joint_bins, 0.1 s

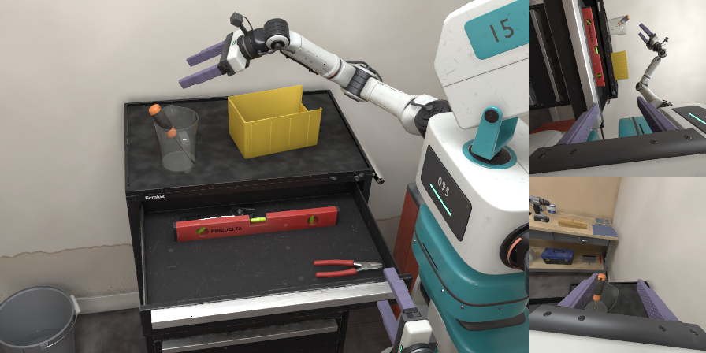R joints 55 72 -21 95 -130 72 21, 600 -574 375, 82 -30 -49, -28 -95 12, 90. L joints 73 68 -127 128 -158 -35 -71, 238 32 142, -1 -100 -1, 0 -1 100, 90. Torso joints 401. Camera 692 871 1123, -16 -78 -60, -98 18 3

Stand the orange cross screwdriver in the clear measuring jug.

145 120 121 117 121 143 117 180 128 128 128 128 128 128 128 179 128
